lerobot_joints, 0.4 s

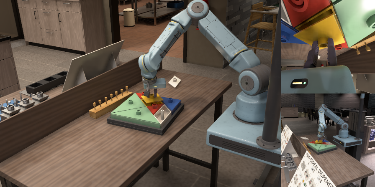R joints 19 50 59 114 127 -72 -28, 525 123 886, 17 -22 -96, 79 62 0, 22. Torso joints 501. Base. Camera -274 1289 1530, 54 -74 -41, -82 -57 -4
{"j1.pos": 19.3, "j2.pos": 50.2, "j3.pos": 58.6, "j4.pos": 114.2, "j5.pos": 127.0, "j6.pos": -71.7, "j7.pos": -28.0, "grip.pos": 31, "t1.pos": 501.4, "forward.pos": 0.0, "left.pos": 0.0, "turn_left.pos": 0.0}

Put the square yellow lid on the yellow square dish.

{"j1.pos": 18.8, "j2.pos": 51.1, "j3.pos": 57.6, "j4.pos": 114.5, "j5.pos": 125.3, "j6.pos": -71.0, "j7.pos": -27.0, "grip.pos": 0, "t1.pos": 501.5, "forward.pos": 0.1, "left.pos": 0.0, "turn_left.pos": 0.0}
